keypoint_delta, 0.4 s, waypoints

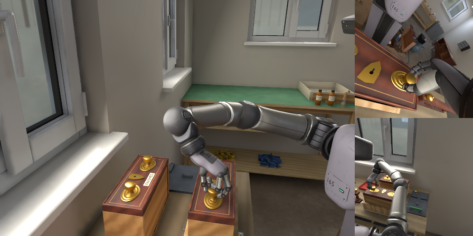R 93 401 575, 1 100 -1, 88 -1 -48, 26, tips 14 19 105, 20 58 105, 5 58 105, -8 34 55. Base. Camera 603, 0 34 94, 100 0 0

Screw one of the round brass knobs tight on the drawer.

R501500500515499492483500511t502532487i498484495m500485494r500500497 B500500500
